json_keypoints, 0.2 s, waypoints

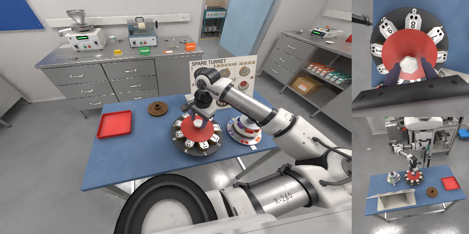R 579 -167 111, 0 0 -100, 84 54 0, 54. Base. Head -9 49. Camera 247 -12 550, 65 -10 -75, -15 -99 0
{"arm": {"points": [579.2, -167.8, 231.1, 548.1, -187.5, 111.0, 610.6, -147.0, 111.2]}, "base": [0.0, 0.0, 0.000], "head": [-0.149, 0.851]}

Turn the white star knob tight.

{"arm": {"points": [578.7, -167.8, 231.2, 557.0, -181.7, 111.1, 601.2, -152.7, 111.3]}, "base": [0.1, -0.1, 0.000]}
